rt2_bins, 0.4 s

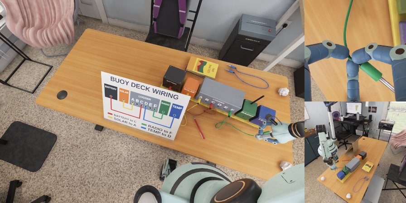R 314 -239 94, 0 27 -96, 59 -78 -22, 6, tips 0 -18 132, 7 0 127, -8 0 128. Base. Head 17 66. Camera 26 228 817, 38 12 -92, 30 -96 0

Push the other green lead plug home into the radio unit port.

0 138 133 141 133 117 228 246 128 128 128 128 128 128 128 128 128 128 128 128 128 128
